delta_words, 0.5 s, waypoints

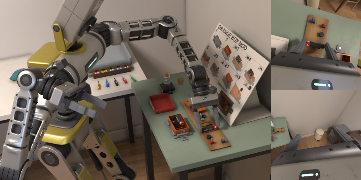R -163 659 952, 89 37 -28, -12 -39 -91, 110. L 203 1034 1325, 14 82 -56, -97 0 -25, 64. Base. Camera 1910, -5 54 84, 100 9 0

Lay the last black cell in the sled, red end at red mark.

R right 0 L left 23 up 26 away 11 ccw 25 close 10 B500500500
